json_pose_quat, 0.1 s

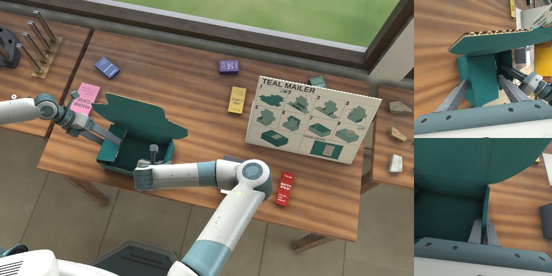R 546 -60 38, 48 -2 -88, -3 -100 0, 9. L 555 156 106, -2 -66 -75, -2 -75 66, 93. Base. Camera 175 -322 1368, 36 10 -93, 25 -97 0
{"right": {"position": [0.546, -0.060, 0.038], "rotation": [0.004, 0.968, -0.013, 0.249], "gripper": 0.009}, "left": {"position": [0.555, 0.156, 0.106], "rotation": [0.352, 0.936, -0.011, -0.005], "gripper": 0.093}, "base": [0.000, 0.000, 0.000]}

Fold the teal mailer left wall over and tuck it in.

{"right": {"position": [0.546, -0.060, 0.037], "rotation": [0.004, 0.968, -0.012, 0.249], "gripper": 0.000}, "left": {"position": [0.554, 0.162, 0.093], "rotation": [0.313, 0.950, -0.011, -0.004], "gripper": 0.079}}
